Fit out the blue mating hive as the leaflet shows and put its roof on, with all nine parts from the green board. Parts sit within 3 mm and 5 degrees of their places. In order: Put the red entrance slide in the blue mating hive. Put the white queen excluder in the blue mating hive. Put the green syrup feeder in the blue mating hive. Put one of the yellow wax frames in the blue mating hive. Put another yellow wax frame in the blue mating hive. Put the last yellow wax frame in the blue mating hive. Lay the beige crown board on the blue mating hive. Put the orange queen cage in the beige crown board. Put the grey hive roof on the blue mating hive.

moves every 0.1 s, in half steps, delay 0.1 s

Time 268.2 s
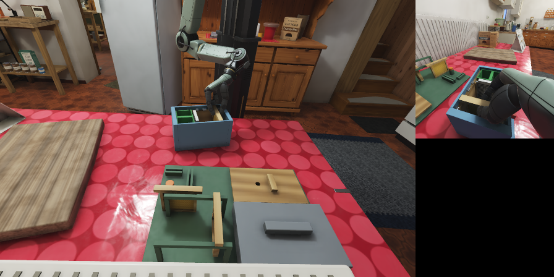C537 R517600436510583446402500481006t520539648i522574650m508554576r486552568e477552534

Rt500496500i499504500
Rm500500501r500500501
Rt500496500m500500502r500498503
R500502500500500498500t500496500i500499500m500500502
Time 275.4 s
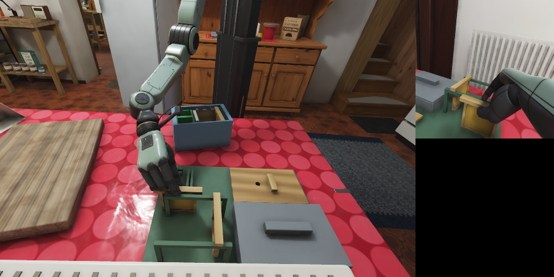C537 R486605337547583469499465406005t520539649i521575650m508552589r486549580e480537457

Rt501505498i501495498m500500499r500500499
Rt501511496i502489496m500500496r500500496
Rt502516494i503483494
R500500500m500500496r500500496
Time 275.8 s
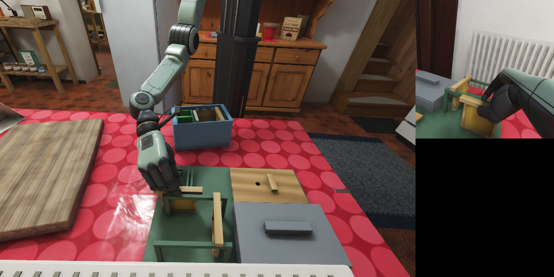C537 R486605337547583469499465406002t520541648i522573649m508552587r486549577e481537457

R500480500t501515495m500500496r500500497
R501462504500502500500m500500496r500500497
R502448510500506500500i501488496m500500496r500501497
R505450522500508500500i502487495m500500496r500501497
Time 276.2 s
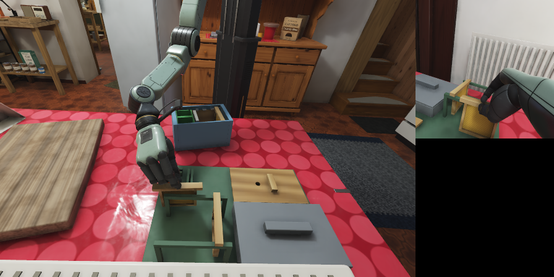C537 R486599338546583468498465406000t520546646i522569648m508552582r486549573e482540460

R505448525500510498500t501511496i502486495m500500496r500501497
R509452533500512498500
R512466547500518498500m500501498r500501497
R514474558500522498500
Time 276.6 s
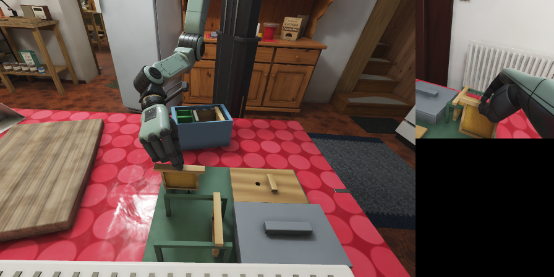C537 R488587344543583464489465407000t520547646i522569649m509553577r486550569e486547472

R517476562500524500500
R518478566500526500500
R520482573500530498500
R521482577502532498500
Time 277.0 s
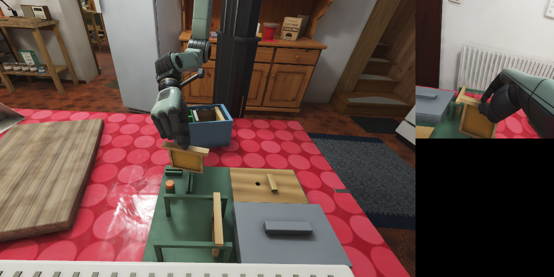C537 R491582358536583456471465411000t520547646i522569649m509554577r486551567e494554491

R521482579502532498500
R520484575500530500500
R522486573500528500500
R521484571502530498500
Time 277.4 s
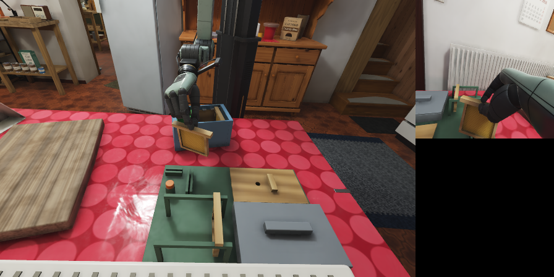C537 R495577375525582449450466420000t520547646i522569649m509554577r486551567e500557512

R522484573502530498500
R522486575502530500500
R521486577502532500500
R521484577502532500500
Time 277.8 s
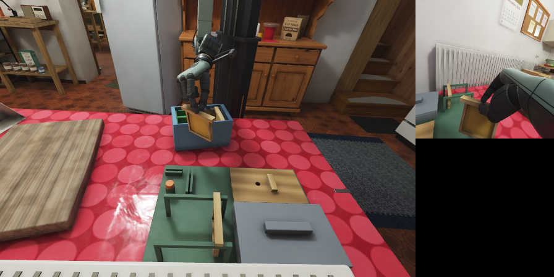C537 R498572392513582445432467434000t520547646i522569649m509554577r486551567e499556528

R522484575502532500500t502511497i503485494m500501499r500501500
R522486575502532500500
R523486577504532499500
R523486577504532499500
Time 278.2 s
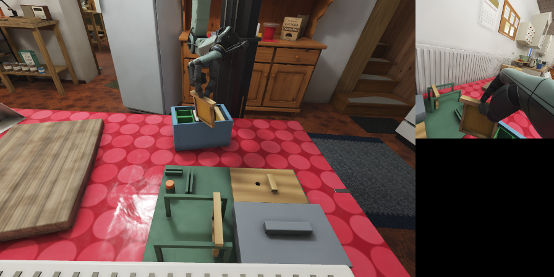C537 R502567409500582443418467453000t520547647i523569649m509555576r486552567e491554535

R524484577504532499500
R525490579504534499500
R526500582504536499500
R520518567506528499500
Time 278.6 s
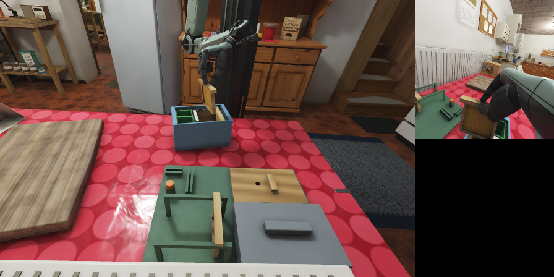C537 R506563426486582444408468476000t520547647i523569649m509555576r486552567e485554531

R512536536506514499500
R504534511
R502520502t501509497i501487495
Rt502510497i502485495
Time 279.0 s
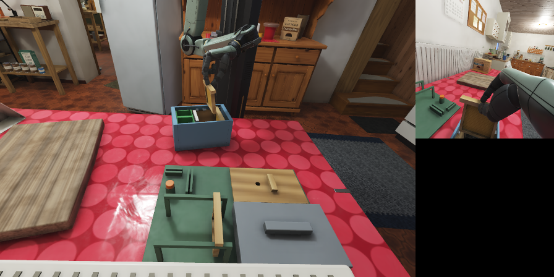C537 R508568434481583447406469485000t520547647i523569649m509555576r486552567e484554528

Rt501505499i501490497
Rt501501500i501494498
R502502500501502504500
R504504501499502506500t501505499
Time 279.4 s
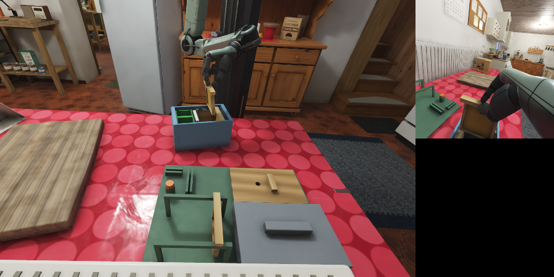C537 R508568434481583448406469485000t520545648i522568649m509555576r486552567e484554528

R506506501500500508500
R506504499500500510500
R506504501500500510500
R506506501500500510500
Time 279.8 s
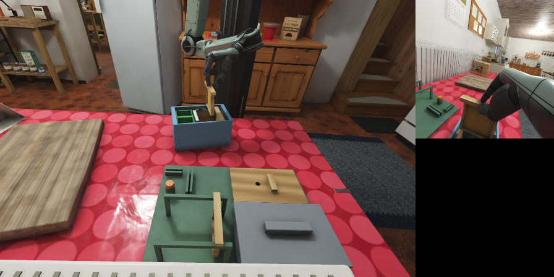C537 R509569434475581447409462485000t521545648i522568649m509555576r486552567e485555526

R506506501500500510500
R504504501500500510500
R504516499500500508500
R502534500
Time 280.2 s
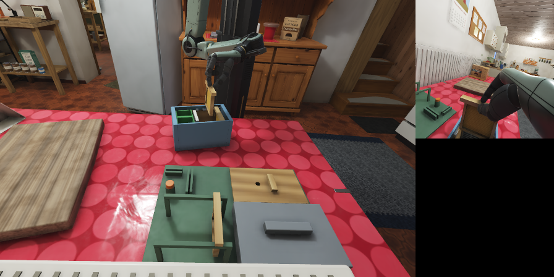C537 R510569434469579447412455486000t521545648i522568649m509555576r486552567e486555524

R502548500500500502500
R500558500
R500562500t500504499
R500564502t500506498i501492498
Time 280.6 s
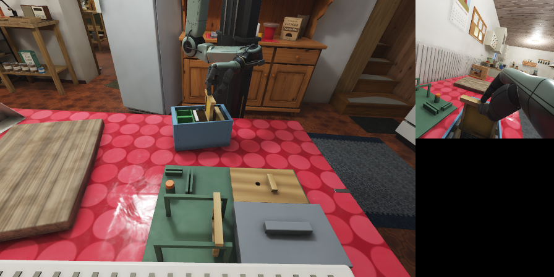C537 R510580434467578447413454486000t521545648i522568649m509555576r486552567e486555524

R500562502t500508497i501491497
R500560500t501510496i502489496
R502552500t501511496i502487495
R500540500t501513496i502485494
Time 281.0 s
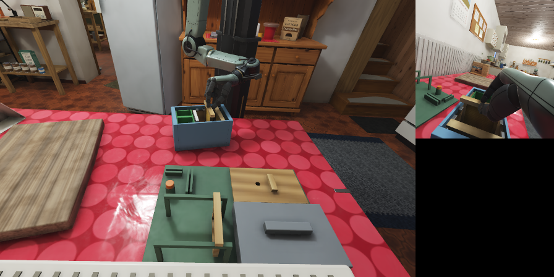C537 R510593434467578447413454486000t520547647i522568649m509555576r486552567e486555524

R500530500i503484494
R500524500
R500516500t501507498i502489496
Rt500504499i501490497
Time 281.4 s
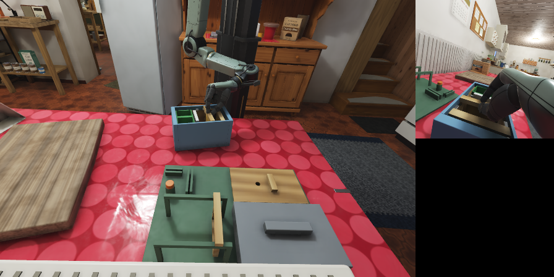C537 R510599434467578447412454486000t520547647i522569649m509555576r486552567e487555523

Rt500502499i501492497
Rt500505498i501490496
Rt501508497
Rt501506498i501492497m500499501r500499501
Rt500497500i500500499m500500502r500498505
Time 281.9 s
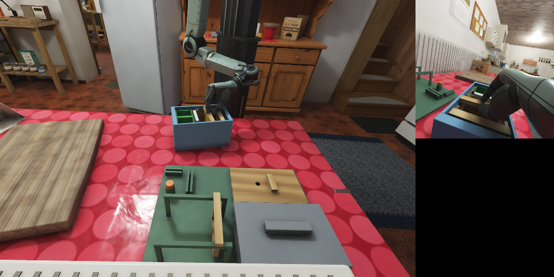C537 R510599434467578447412454486000t520547647i522569649m509555576r486552567e487555523

Rt500488501i499508500m500497509r500497508
Rt499486502i498510501m499499508r500499506
Rt499489501i498511501r500500507
Ri499506501m500500503r500499505
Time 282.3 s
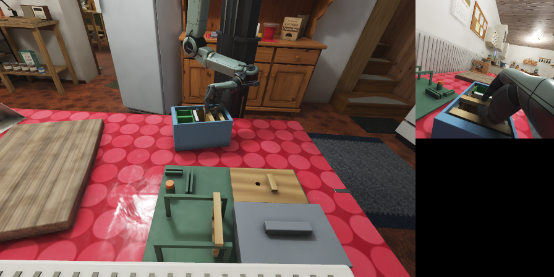C537 R510599434467578447412454486006t520539648i521576649m508552583r486549575e487555523

Rt499492501i500501500m500500503
hold
R500504500501498496500t499491502m500500503
R498502500503498487500t499490502i500499500
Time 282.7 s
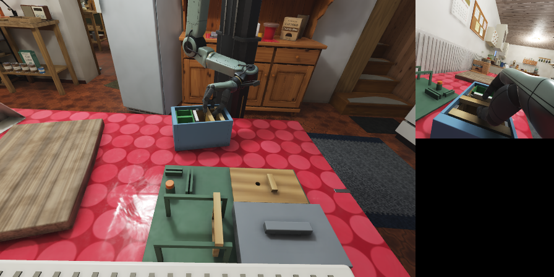C537 R510599434467579447412454486010t520537647i520581650m508552587r486548580e487555523

R496502499507498474500t499489502m500500502
R494502499509498465500t498490501
R492500500510498459500t498491501
R489498498511496457500t498492501
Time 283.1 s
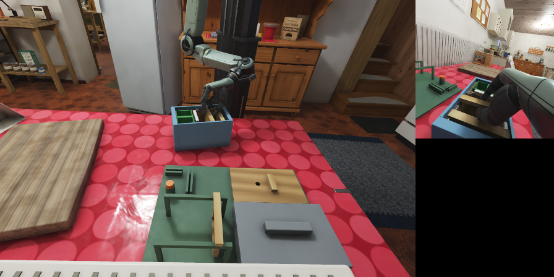C537 R509600434483585451406471483014t520533649i520580650m508552589r486548580e484554528

R489498498511496457500
R490500500509498457500t499496500
R492500500510498459500t500499500
R494502499508496461500t501503500
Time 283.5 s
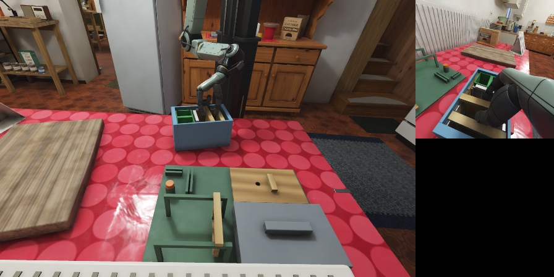C537 R508600434513590459402505480020t518526649i520580650m508552589r486548580e483552539

R496502501507498466500t501506499
R500502500505498474500
R504502501504498483500
R509504502t500502500
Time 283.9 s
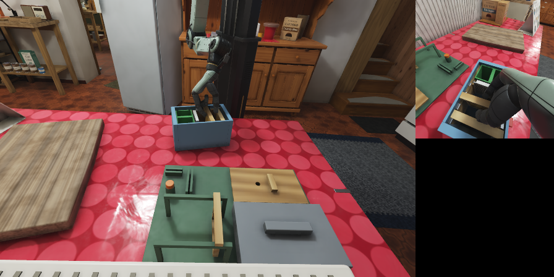C537 R509599434536586464407531479016t519531649i520580650m508552589r486548580e489551546

R513506503
R515506503
R511504502
hold
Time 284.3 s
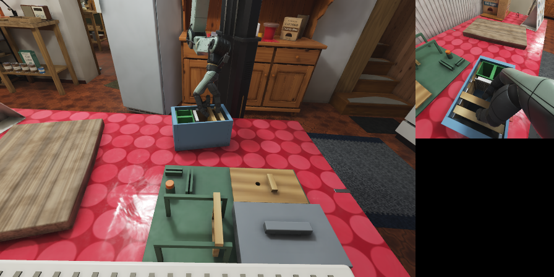C537 R511600435539585466408534479014t519533649i520580650m508552589r486548580e489551546

R500498500
R494486499499500504500
R489476498498500509500i500498500
R494474499496500511500i500499500
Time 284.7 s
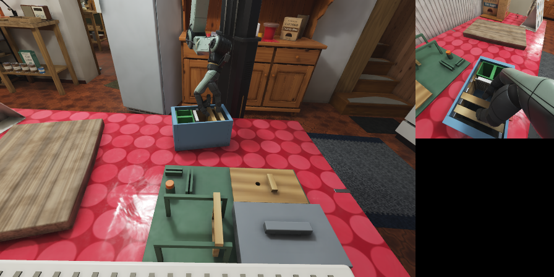C537 R511598435538586465408533479014t519533649i520580650m508552589r486548580e488551545

R500480498498500511500
R502490500499500506500
hold
hold
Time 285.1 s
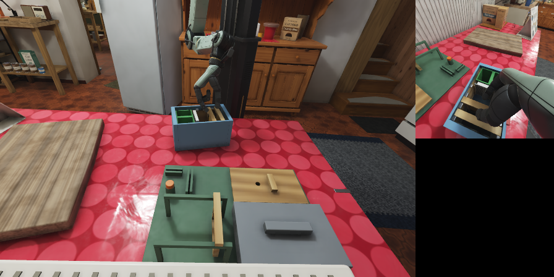C537 R510594434532587464406526478014t519533649i520580650m508552589r486548580e487551544

hold
hold
hold
hold
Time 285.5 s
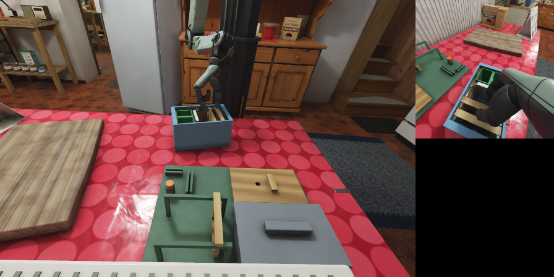C537 R510594434532587464406526478014t519533649i520580650m508552589r486548580e487551544

R500494480500502502500t500499500i500501500
R501482457t500498500i500502500
R502470432499504504500
R504462413497506507500t500499500
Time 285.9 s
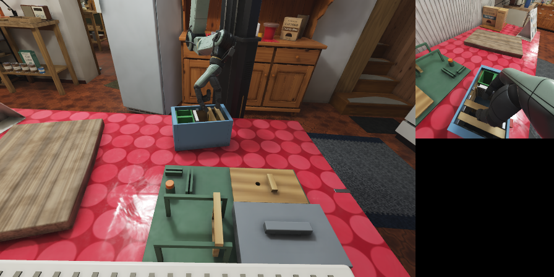C537 R510592430531588463405525479015t519532649i521580650m508552590r486548580e489553539

R503456401497506507500
R504452393497506507500
R503448389498506509500
R503448389498506509500
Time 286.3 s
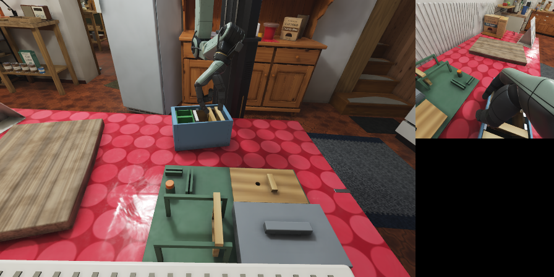C537 R511582409526588461404520483017t519531649i521581650m508552590r486548580e499556517

R505448390497506507500
R503448391497508507500
R503450391498508509500
R503448391498506509500
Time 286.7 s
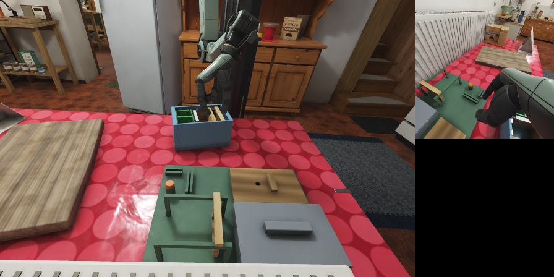C537 R511570384519589459402515488017t519531649i521581650m508552590r486548580e507554490

R505448390497506507500
R505448390495506507500
R503448389495506507500
R503450391495506507500
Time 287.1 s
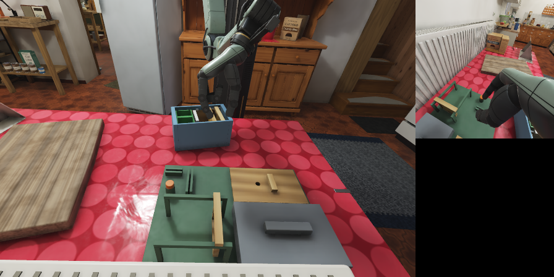C537 R512558360511589457401509492017t519531649i521581650m508552590r486548580e514543466

R504450393495506507500
R505452397495506507500
R504456405497504507500
R503462418497504505500
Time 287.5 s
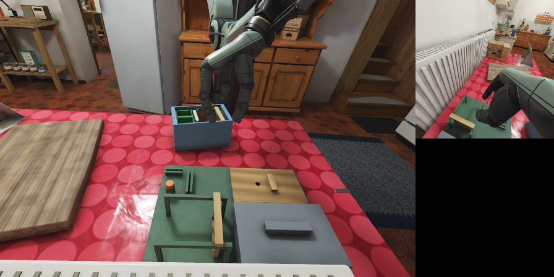C537 R513547336504589455400503497017t519531649i521581650m508552590r486548580e519527445

R501472438497504503500
R501482459497502503500
R502492479
hold
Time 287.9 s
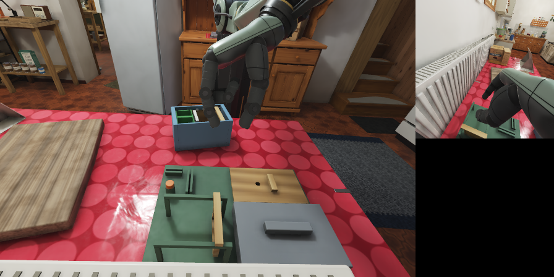C537 R513540321500589454400500500017t519531649i521581650m508552590r486548580e522512432

hold
R500504500
hold
R500504500
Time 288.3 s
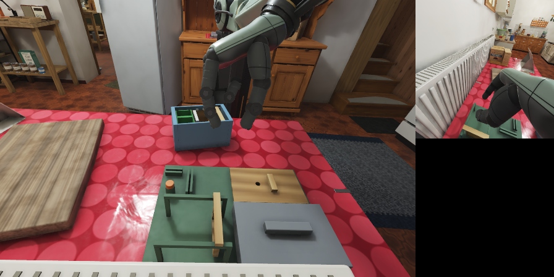C537 R513540320500588453400500500017t519531649i521581650m508552590r486548580e522512432

R500510500e502508498
R500522500e502518498
R500534500e502530498
R500542500e500538498
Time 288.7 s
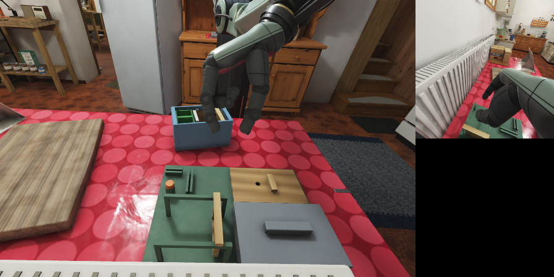C537 R513543320500588453400500500017t519531649i521581650m508552590r486548580e522514432

R500550500e500542500
R500554500e500542500
R500548502e500540500
R500542502e500538500
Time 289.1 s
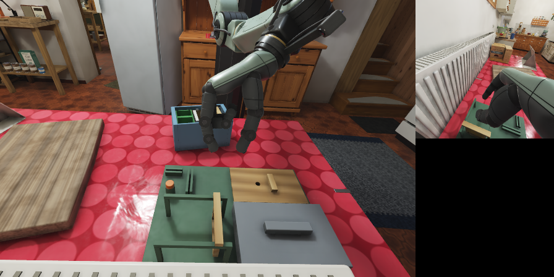C537 R513554320500588453400500500017t519531649i521581650m508552590r486548580e522523432

R500538500e502536498
R498542500e500538498
R498540500e500536498
R500538500e502534498
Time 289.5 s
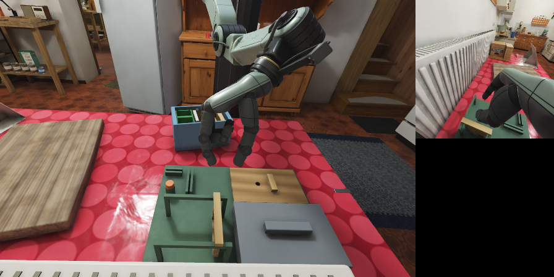C537 R513562320500588453400500500017t519531649i521581650m508552590r486548580e522532432

R500538500e502534498
R500540500e502536498
R500542500e502538498
R500542500e502538498
